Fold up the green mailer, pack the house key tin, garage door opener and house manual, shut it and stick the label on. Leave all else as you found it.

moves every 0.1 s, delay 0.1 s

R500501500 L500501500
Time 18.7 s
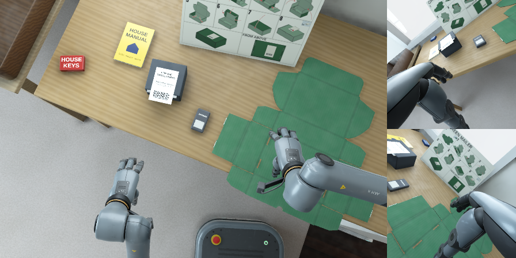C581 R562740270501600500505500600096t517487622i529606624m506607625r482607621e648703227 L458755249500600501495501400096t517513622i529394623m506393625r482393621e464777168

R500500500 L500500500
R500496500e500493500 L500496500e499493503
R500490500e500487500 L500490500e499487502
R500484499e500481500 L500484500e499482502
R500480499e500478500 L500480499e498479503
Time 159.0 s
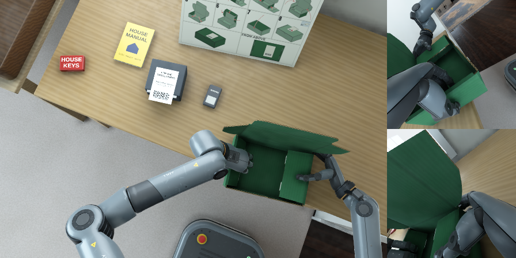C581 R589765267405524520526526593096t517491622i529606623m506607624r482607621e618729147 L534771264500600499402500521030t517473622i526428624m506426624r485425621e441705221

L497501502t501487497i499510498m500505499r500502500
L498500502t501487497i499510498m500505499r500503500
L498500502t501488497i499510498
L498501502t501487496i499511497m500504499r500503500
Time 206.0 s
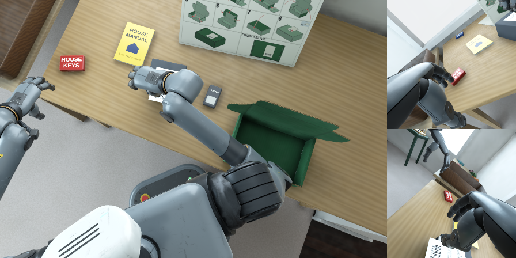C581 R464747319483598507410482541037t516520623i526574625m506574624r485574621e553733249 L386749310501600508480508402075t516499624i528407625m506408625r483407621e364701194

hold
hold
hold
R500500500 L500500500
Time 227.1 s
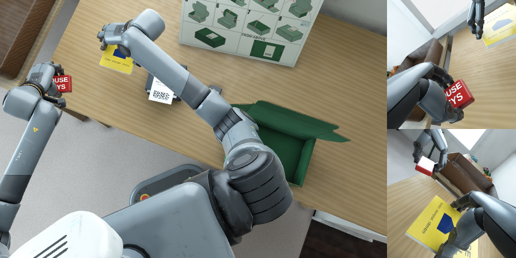C581 R445748351496600502405496530096t517485621i529604624m506603625r482603621e528706282 L394751324500600504508505400050t517488624i526422625m506421625r485421621e383699211

R544491471501515502500 L499493469501498500500
R546493470501515502500 L498493469501498500500
R546494470500515501500e526505447 L498493469501498500500
R547493471500515501500e522501445 L498493469501497500500t501479497i500511499r499502500
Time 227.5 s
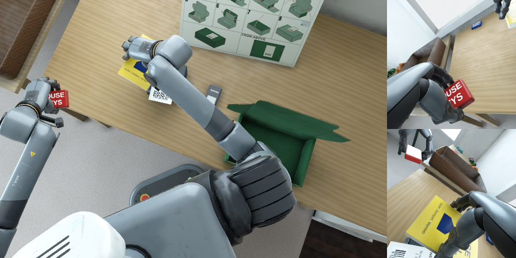C581 R464744338494600504414492550096t517485621i529604624m506602625r482602621e543712261 L393748311499600507511507401050t517488624i526422625m506421625r485421621e381699196

R546493470500515501500 L498494469501498500500
R546494470501515501500 L498493469501498500500
R543494472501514501500 L499493471501498500500
R527498483500509500500t500518500i500491501m500493499r500498500 L500497483
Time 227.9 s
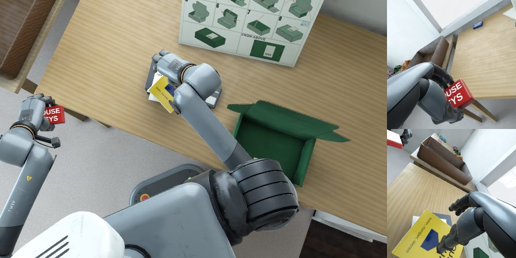C581 R484740325492599507428490568068t517509627i528593627m506593625r483598622e553710236 L393744297499600509514509401050t516488624i526422625m506421625r485421621e382696182

R509501495t500513499i500492500m500494499r500498500 L499500495
Rt499483496i501508497m500504499r500498499 L499502502
Rt499478497i501511497
Rt499480498i501509498 Li500511499r499502500
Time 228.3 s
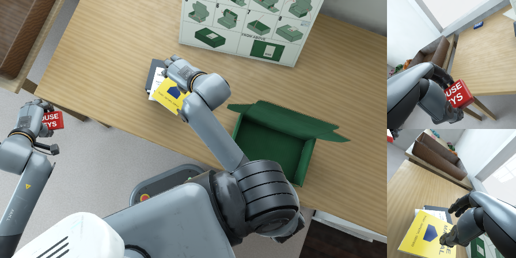C581 R488740323493599507432490572063t517511626i528591626m506591624r483595621e555708228 L393744294499600509515509402050t516488624i526422625m506421625r485421621e382694177

Ri500501499m500502500 Li500511499r499502500
Rt500498499 Li500511498r499502500 B498500501
R500501500 Li500511498r499502500 B491500504
Li500511498r499502500 B479500508
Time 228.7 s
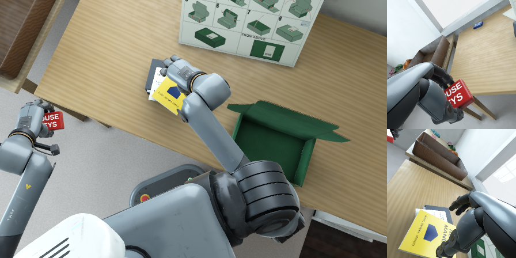C581 R489740322493600507431490572080t516499624i528595625m506595624r483595621e555708228 L393744294499600509515509402050t516488624i526422625m506421625r485421621e382694177

Li500511499r499502500 B465500514
Li500511499r499503500 B453499520
Li500511499r499503500 B445499524
L501499496i500511498r499503500 B440498524
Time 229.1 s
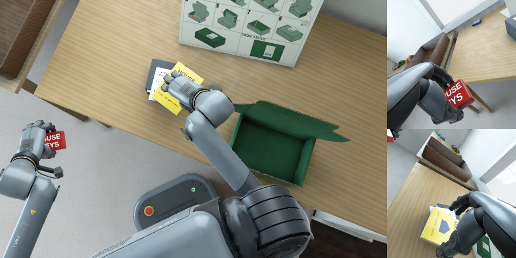C581 R491740304493600506427490568080t516499623i528595625m506595624r483595621e562708214 L397744270499600509521509403050t516488624i526422625m506421625r485421622e393694153

R500501500 Li500511498r499503499 B439499523
Lt502479497i500511498r499503499 B440499523
Li500511499r499502500 B444499521
Li500511499r499502500 B451499520
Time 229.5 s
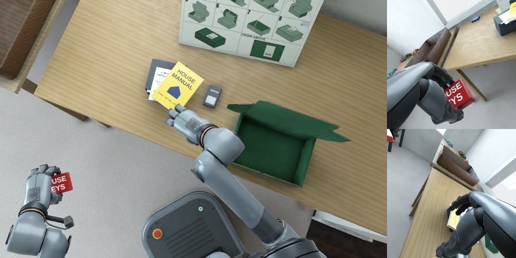C581 R495740283492600506423490564080t516499623i528595625m506595624r483595621e570708200 L403744244498600509526509404050t516488624i526422625m506421625r485421621e404694130

Li500511499r499502500 B461499515
L499502503i500511498r499502500 B474499510
Li500511498r499502500 B488500504
Li500511498r499502500
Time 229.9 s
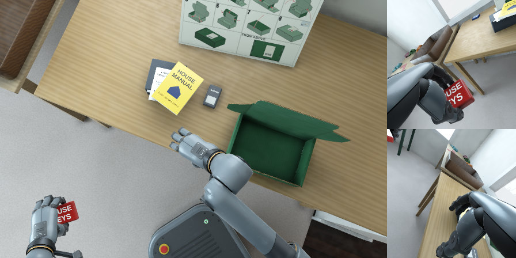C581 R498739269492599506421490560080t516499623i528595625m506595624r483595621e578708187 L408743225497600509531509405050t516488624i526422625m506421625r485421621e416694109

Li500511499r499503500
Li500511499r499503500
Li500511499r499503499
R502500498 Li500511498r499503499
